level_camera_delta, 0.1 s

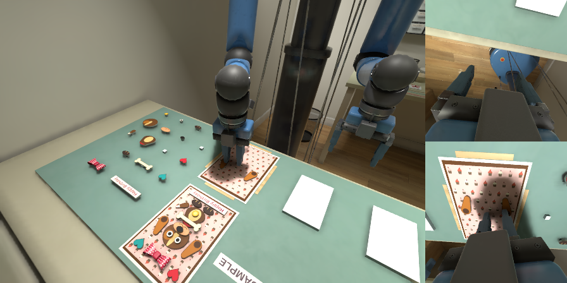R 63 391 452, 8 100 3, -92 6 39, 27. L 391 369 453, 0 100 0, -80 0 59, 94. Base. Camera 423, 1 59 81, 100 -1 0

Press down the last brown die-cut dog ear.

R500503500 L500500500
